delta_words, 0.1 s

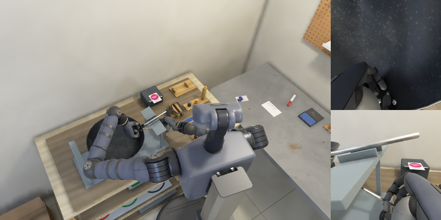R -14 1392 959, -68 73 -5, -36 -27 89, 0, tips 18 42 105, 19 56 107, 7 45 63, -11 43 56, -22 42 51. L -122 1310 886, 75 53 40, 16 -73 66, 4, tips 18 -33 106, 18 -60 108, 7 -44 74, -10 -40 66, -22 -39 60. Base. Camera 1478, 1 78 62, 100 -2 0

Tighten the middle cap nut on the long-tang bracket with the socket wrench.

R left 1 up 1 near 1t505522485i509470467r501499499l500500500 L right 0 open 1t500499501i500500500m500500500r500500500l500500500 B500500500
